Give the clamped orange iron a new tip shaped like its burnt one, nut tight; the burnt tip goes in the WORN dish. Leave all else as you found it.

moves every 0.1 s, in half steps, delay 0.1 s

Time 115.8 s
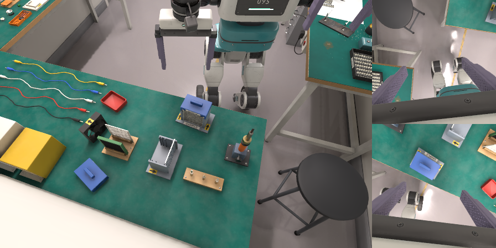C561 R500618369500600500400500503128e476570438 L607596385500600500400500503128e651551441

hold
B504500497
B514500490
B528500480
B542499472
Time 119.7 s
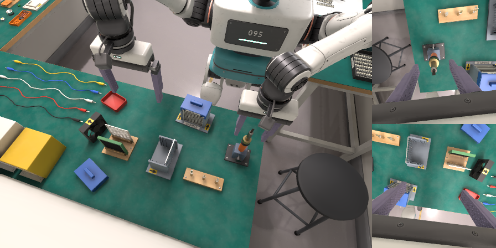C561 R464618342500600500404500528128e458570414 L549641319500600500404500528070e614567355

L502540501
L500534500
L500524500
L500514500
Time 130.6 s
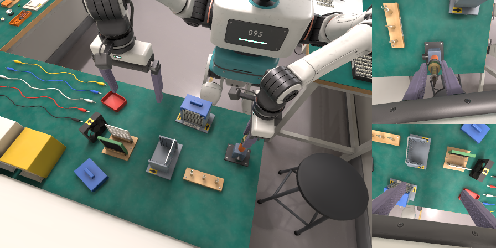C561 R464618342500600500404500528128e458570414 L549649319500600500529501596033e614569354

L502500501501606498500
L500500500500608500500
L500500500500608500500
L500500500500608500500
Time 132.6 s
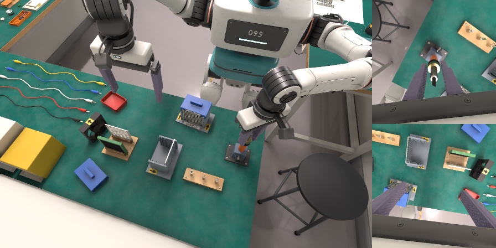C561 R464618342500600500404500528128e458570414 L549649319500600500404500473033e621591340

L499500502500608500500
L500500500500604500467
L500500500500578500500
L500500500498544499500
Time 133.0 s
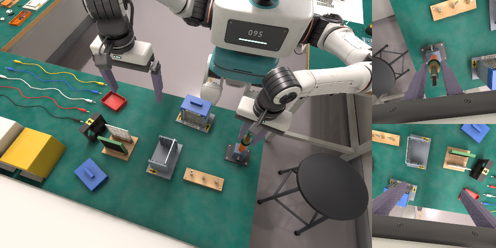C561 R464618342500600500404500528128e458570414 L549650319500600500413499550033e621594339

L500500500498494499500
L500500500500448500500e499488504
L500500500500416500500
L500500500500398500500
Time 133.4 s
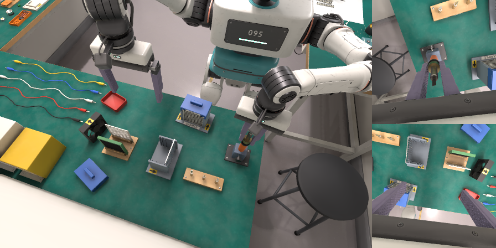C561 R464618342500600500404500528128e458570414 L549649319500600500406500535026e621593339

L500500500500392500500
L500500500500392500500
L500500500502392501500e499480508
L500500500502392501500
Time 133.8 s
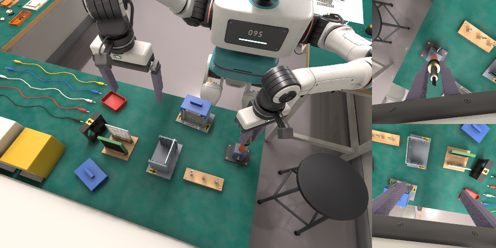C561 R464618342500600500404500528128e458570414 L549649319500600500410500455026e621591340

L500500500500392500500
L500500500500392500500
L498500499500392500500
L498500499500392500500
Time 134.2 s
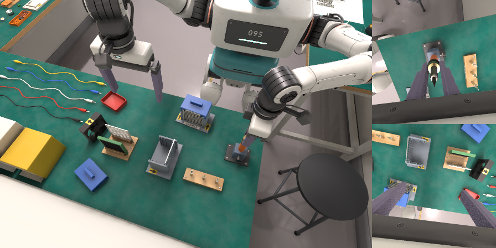C561 R464618342500600500404500528128e458570414 L549649319500600500473500404026e621587342

L499500497500392500500e496478511
L499500497500392500500
L499500497500390500500
L499500497500390500500
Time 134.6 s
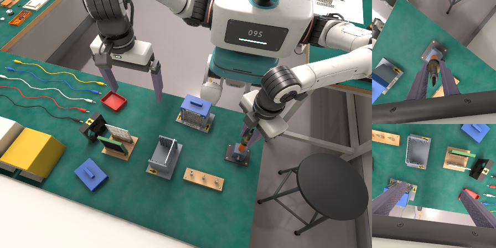C561 R464618342500600500404500528128e458570414 L549649319500600500553500415026e620583344

L499500497500392500500
L499500497500392500500e495476515
L499500497499392502500
L499500497500392500500
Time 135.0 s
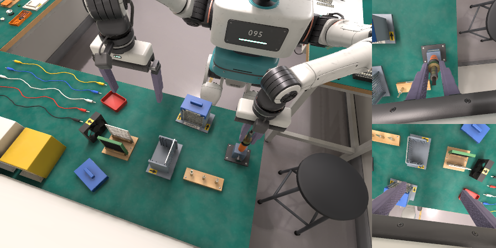C561 R464618342500600500404500528128e458570414 L549649319500600500598500482026e619578346

L499500497500392500500
L499500497498392499500
L501500498498392499500
L501500498500390500500e488474521
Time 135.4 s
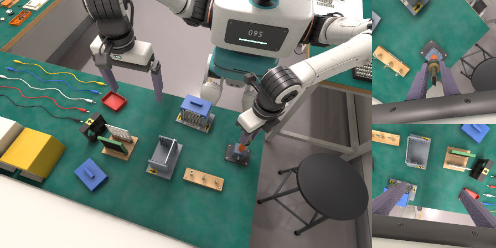C561 R464618342500600500404500528128e458570414 L549649319500600500579500561026e617574349

L501500498500390500500
L501500498498394499510
L501500498500408500507
L501500498500428500500
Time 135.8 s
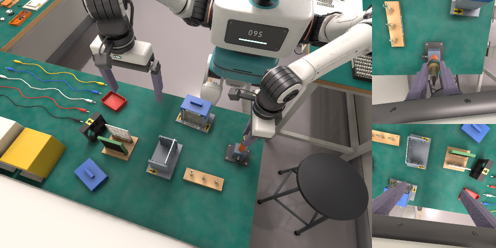C561 R464618342500600500404500528128e458570414 L549649319500600500510500599026e614569354

L501500498498460499500
L501500498500486500500
hold
hold
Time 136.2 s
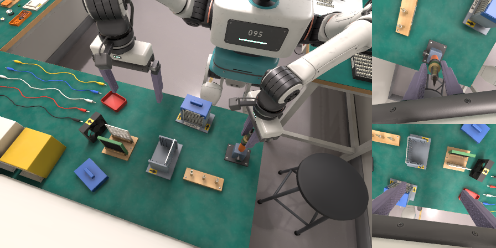C561 R464618342500600500404500528128e458570414 L549649319499600500483500599033e613567356

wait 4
L501500503
hold
hold
hold
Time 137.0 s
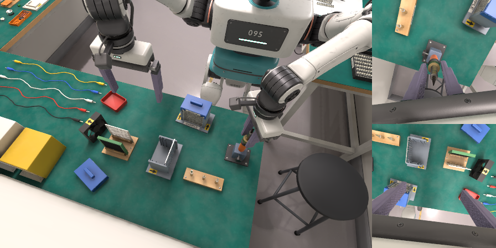C561 R464618342500600500404500528128e458570414 L549649319499600500484500599033e613567356

L500500500498530499500
L500500500498562499500
L500500500501584498500
L500500500501600498500
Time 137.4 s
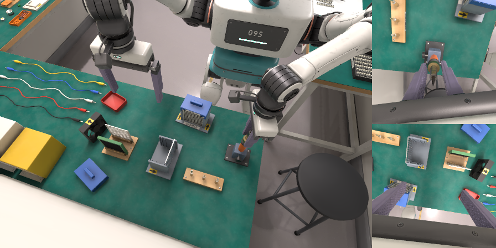C561 R464618342500600500404500528128e458570414 L549649319500600500515500599033e614568355

L500500500500606500500
L500500500500608500500e512518485
L500502500500608500500
L498500499500608500500
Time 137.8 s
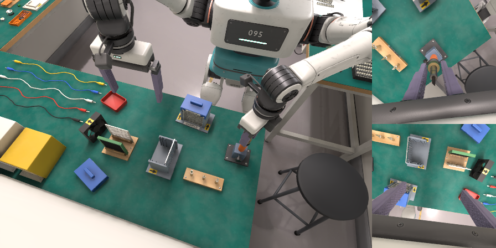C561 R464618342500600500404500528128e458570414 L549649319500600500583500556033e617573350

L500500500500608500500
L500500500500608500500
L500500500500608500500
L500500500500608500500e506516489
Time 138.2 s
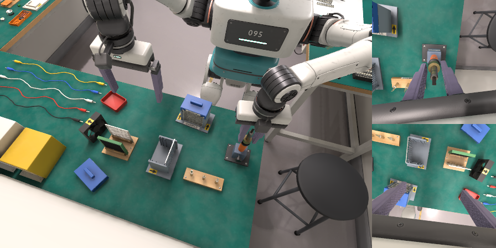C561 R464618342500600500404500528128e458570414 L549649319500600500599500487033e619578347

L500502500500608500500
L500500500500608500500
L500500500500608500500
L500500500500608500500
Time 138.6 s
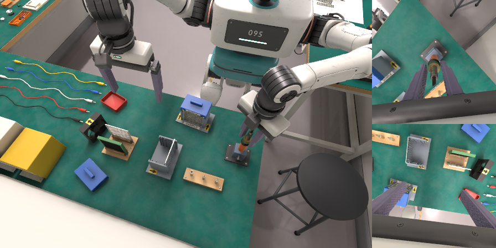C561 R464618342500600500404500528128e458570414 L549649319500600500548500412033e620582344

L500502500500608500500e502514494
L500502500500608500500
L500500500500608500500
L500500500500608500500
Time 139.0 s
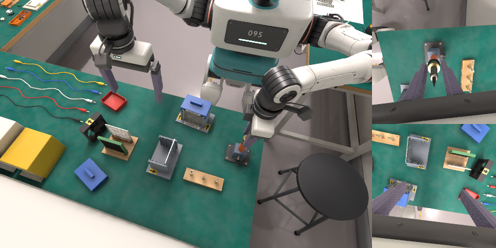C561 R464618342500600500404500528128e458571414 L549649319500600500467500406033e620586342

L500500500500608500500
L500500500500608500500
L500500500500608500500e498510495
L500500500500608500500
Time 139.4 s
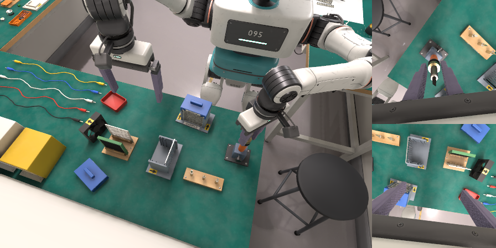C561 R464618342500600500404500528128e458571414 L549649319499600500408499461033e621591340

L500500500498608499500
L500500500498604499467
L500500500501590498500
L500500500501566498500
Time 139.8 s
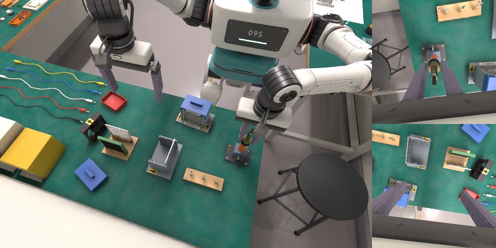C561 R464618342500600500404500528128e458570414 L549649319500600500408500539033e621593339

L500500500500510500500
L500500500500452500500e502486505
L500500500500416500500
L500500500500398500500
